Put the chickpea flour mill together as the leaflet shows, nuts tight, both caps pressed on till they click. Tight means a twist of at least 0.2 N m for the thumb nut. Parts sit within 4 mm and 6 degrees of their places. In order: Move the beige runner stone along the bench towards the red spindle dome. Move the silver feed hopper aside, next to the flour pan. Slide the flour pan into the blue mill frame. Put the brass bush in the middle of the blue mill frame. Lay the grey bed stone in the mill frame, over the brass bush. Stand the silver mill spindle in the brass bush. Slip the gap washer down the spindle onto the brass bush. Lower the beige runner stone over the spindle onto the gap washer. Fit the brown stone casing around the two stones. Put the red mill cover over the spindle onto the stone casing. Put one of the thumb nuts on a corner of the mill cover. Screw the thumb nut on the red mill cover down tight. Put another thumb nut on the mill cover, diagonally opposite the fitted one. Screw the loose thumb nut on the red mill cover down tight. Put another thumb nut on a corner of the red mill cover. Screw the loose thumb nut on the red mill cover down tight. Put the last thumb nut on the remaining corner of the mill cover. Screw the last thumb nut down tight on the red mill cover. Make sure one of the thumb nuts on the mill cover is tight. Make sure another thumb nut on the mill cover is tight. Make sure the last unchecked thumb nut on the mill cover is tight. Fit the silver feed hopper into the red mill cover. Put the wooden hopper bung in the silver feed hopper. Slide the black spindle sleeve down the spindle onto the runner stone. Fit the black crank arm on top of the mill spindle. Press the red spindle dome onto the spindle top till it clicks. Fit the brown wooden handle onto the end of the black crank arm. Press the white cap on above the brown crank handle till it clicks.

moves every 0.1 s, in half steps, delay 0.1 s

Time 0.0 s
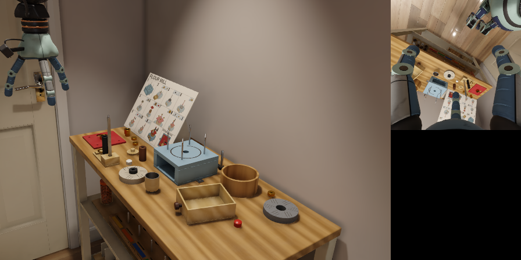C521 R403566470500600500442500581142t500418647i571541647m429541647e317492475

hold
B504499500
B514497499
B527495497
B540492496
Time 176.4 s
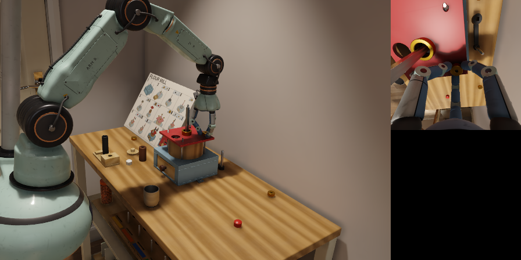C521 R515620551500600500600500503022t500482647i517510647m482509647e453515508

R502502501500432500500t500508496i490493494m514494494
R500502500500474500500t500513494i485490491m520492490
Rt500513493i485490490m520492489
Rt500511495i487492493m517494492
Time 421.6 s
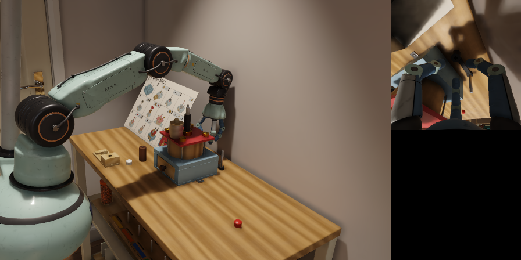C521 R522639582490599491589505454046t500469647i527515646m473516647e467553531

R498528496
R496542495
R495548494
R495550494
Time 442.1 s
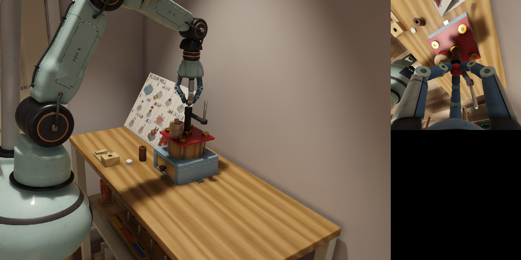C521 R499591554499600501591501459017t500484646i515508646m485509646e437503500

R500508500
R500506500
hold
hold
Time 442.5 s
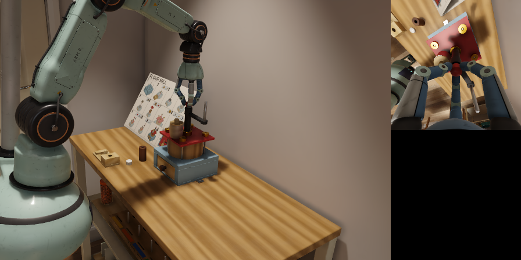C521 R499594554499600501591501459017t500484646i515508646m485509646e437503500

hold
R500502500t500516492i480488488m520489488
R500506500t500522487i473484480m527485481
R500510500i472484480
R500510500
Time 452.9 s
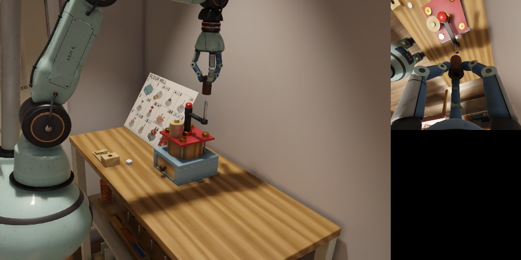C521 R512566532500600500594500466024t500481646i517510646m482510646e436500491

hold
hold
R502512504503500502500
R504524511
R504530511503500502500
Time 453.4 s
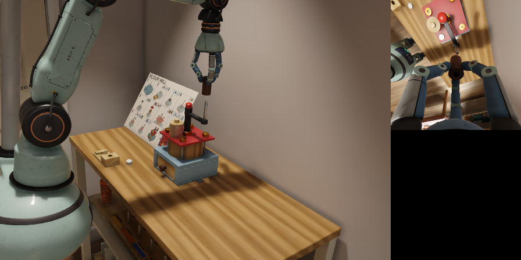C521 R512567532499600501594501466024t500481646i517510646m482510646e437501491

R503530510504500501500
R501528506
R499528502
R499534502
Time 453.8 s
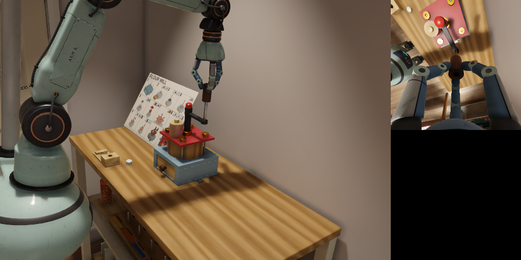C521 R513573534498600503594503466024t500481646i517510646m482510646e438501492

R498544503i485491491
R498550503
R499550502
R499542502
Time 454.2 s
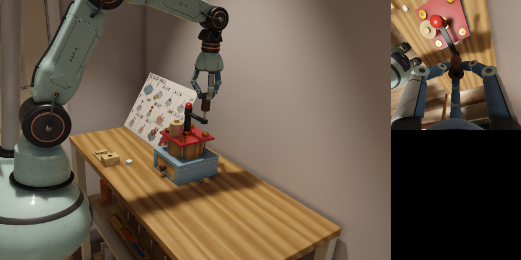C521 R513582535498600503594503466024t500481646i517510646m482510646e439502493

R499534502
R500518500
R498506499
hold
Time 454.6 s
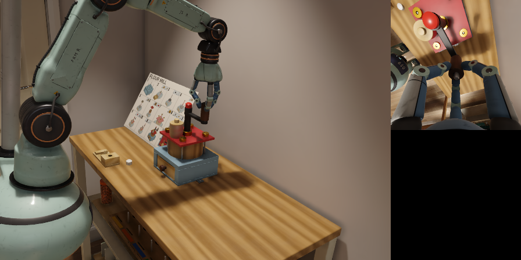C521 R513590535498600503594503466024t500481646i518510646m482510646e440503494

hold
Rt500509496i488494494m512493494
Rt500503499i496498499m504497499
Rt500499500i501500500m499500500
Rt500497500i502501500m497501500
Rt500495500i504502500m496502500
Rt500491500i507504500m493504500
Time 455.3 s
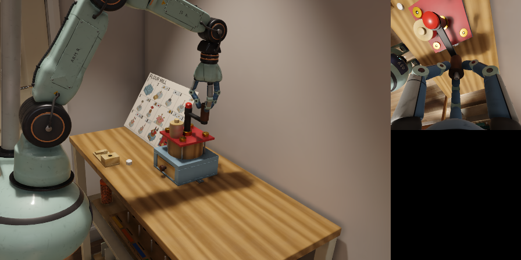C521 R512590535498600503594503466028t500479647i519511647m480511647e440503494

Rt500493500i505503500m495503500
Rm498502500
hold
hold
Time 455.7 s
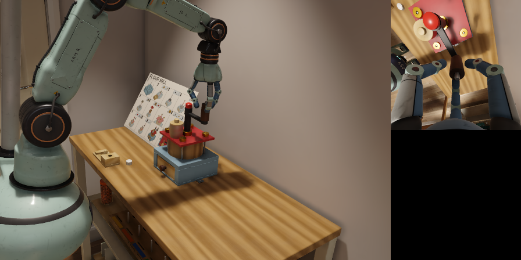C521 R512590535498600503594503466042t500471647i525514647m475515647e440503494

R500484500
R499464502t500501500i499500500m501499500
R485440506500502500500t500504499i494497498m505497498
R465428513500506500500t500501500i499500500m500499500
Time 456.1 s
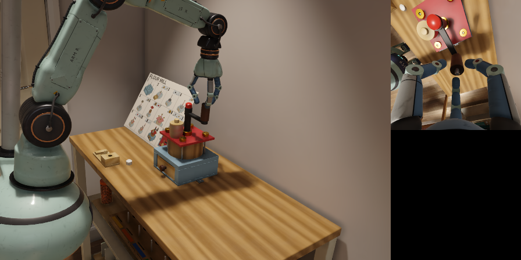C521 R512585535498600503594503466041t500471647i525514647m475514647e439502493

R429450526499514502500t500505499i494497498m506496498
R398482540497522500500t500500501i501501501m499501501
R385498545498524499500m499501501
R382500545500524500500
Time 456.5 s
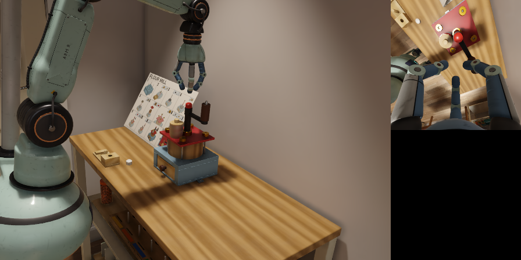C521 R495576542499600502589502454034t500474646i521513646m478512646e429498490

R383500544499524502500t500499500
R382500545499524502500i501500500
R385506545500522503500
R386516543500522503500
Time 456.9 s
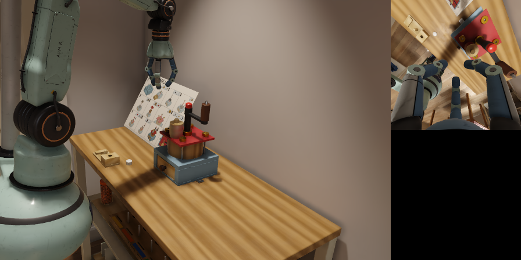C521 R470576552500600501580500439037t500473647i523513647m477513647e418494485

R393538541499522502500
R404560539500520500500
R424586533502516501500
R446606521500510503500
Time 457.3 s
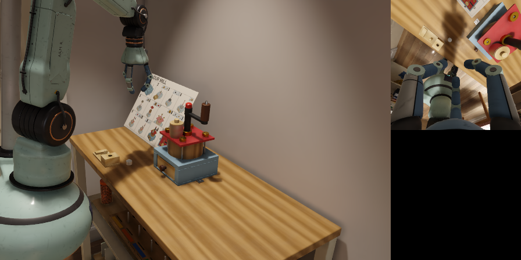C521 R450584560501600500570499429038t500473647i523513647m477513647e415494485

R470620512500506503500
R487626507
R496628502
R500624500
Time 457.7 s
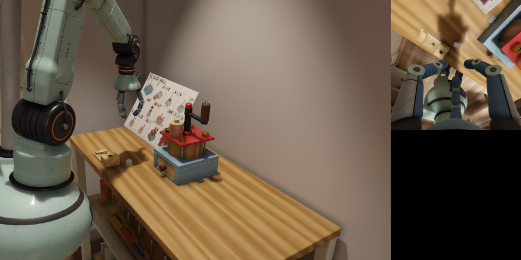C521 R442612563500600500566500425038t500473647i523513647m477513647e419497496

R501620498
R501610498
R500582500
R500550500
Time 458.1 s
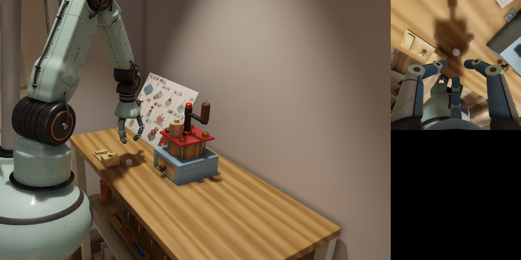C521 R442636563500600500566500425038t500473647i523513646m477513647e425504512

R501524498
hold
hold
hold
hold
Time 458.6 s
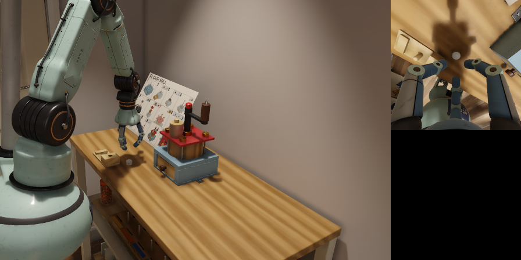C521 R442641563500600500566500425038t500473647i523513647m477513647e427507516

R502514501
R502530501
R503544502
R503550502
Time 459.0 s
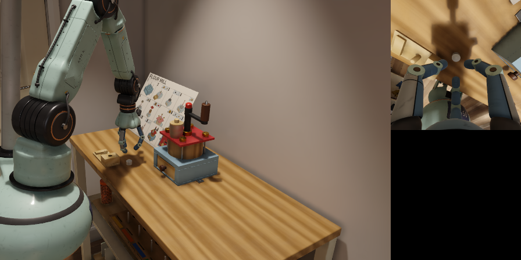C521 R442645563500600500567500425038t500473647i523513647m477513647e428508518

R502550501
R500546500
R500538500
R500530500
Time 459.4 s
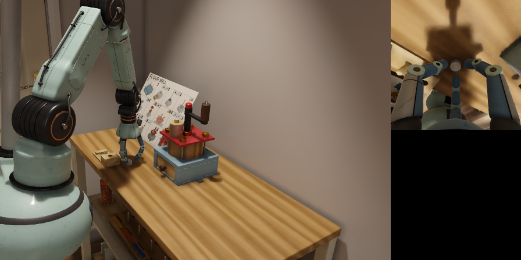C521 R442656564500600500567500425038t500473647i523513647m477513647e431515526

R498516499
R498506499
hold
R500500500t500506500i496498500m504497500
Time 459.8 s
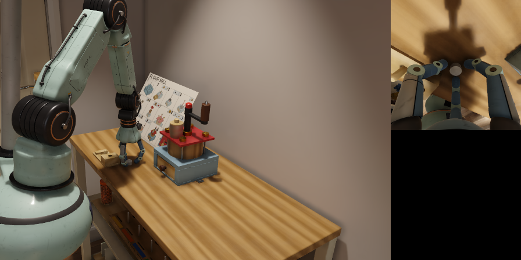C521 R442659564500600500567500425038t500473647i523513647m477513647e432517529

hold
Rt500506500i496498500m505497500
Rt500506500i496498500m505498500
Rt500505500i496498500m505498500
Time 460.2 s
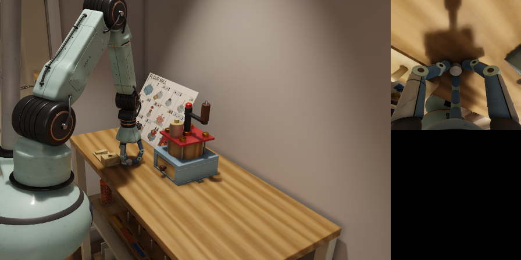C521 R442659564500600500567500425027t500479647i520511647m481511647e433517529

Rt500506500i496497500m505497500
Rt500506500i496497500m505497500
Rt500503498i497498498m504498498
Rt500506496i492495495m509495495
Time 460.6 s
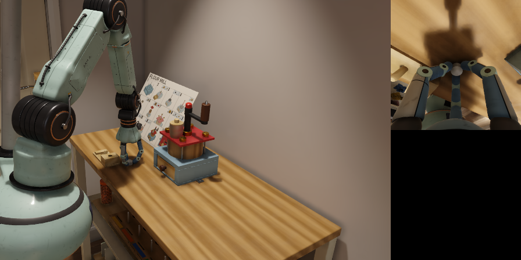C521 R442659564500600500567500425020t500484648i517510647m484509648e432517529

Rt500510494i487493492m513492491
Rt500511495i486493493m514491492
hold
Rm513492493
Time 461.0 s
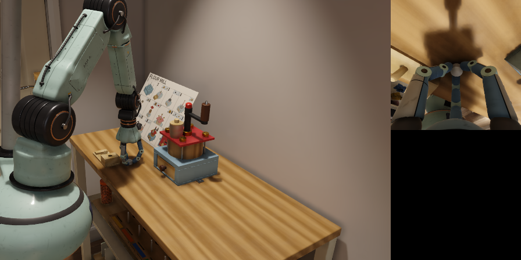C521 R442659564500600500567500425017t500485646i516509646m485509646e432517529

hold
hold
R500484500
R500464500
R500432500
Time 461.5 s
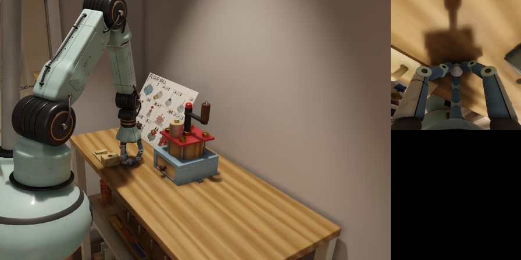C521 R442658564500600500567500425017t500485646i516509646m485509646e432516528

R500404500
R500386500
R500382500
R502378501
